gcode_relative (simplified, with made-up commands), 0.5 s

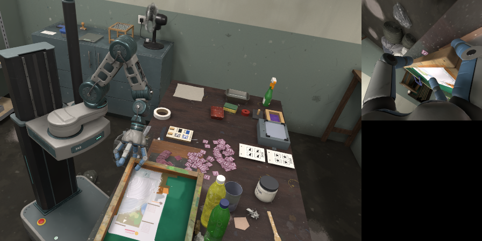R 395 85 133, 30 -58 -76, 89 46 0, 63, tips 0 -41 158, 96 0 151, 0 41 158, -124 0 138. Camera 1040 -518 1006, -45 69 -57, 78 61 12

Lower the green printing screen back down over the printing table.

G91 G1 X-1.9 Y4.8 Z6.7 A-9.0 B-4.6 C0.4 S63.4
